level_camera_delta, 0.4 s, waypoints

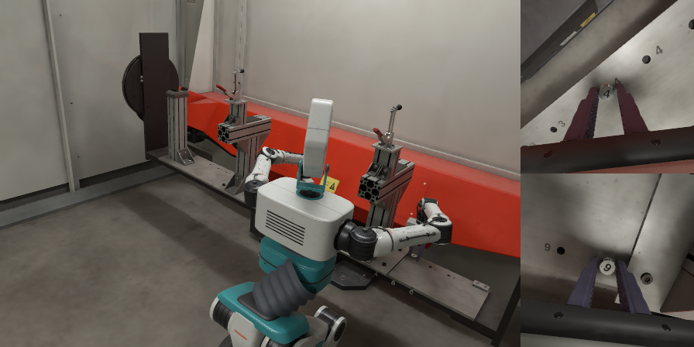R 778 1008 1470, -1 100 0, -82 -1 57, 30. L 305 1009 1897, 0 100 0, 30 0 -95, 30. Base. Camera 1043, 3 41 91, 100 -7 0

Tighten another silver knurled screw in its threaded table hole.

R500501500500601499482 L500500500500600500484 B500500500
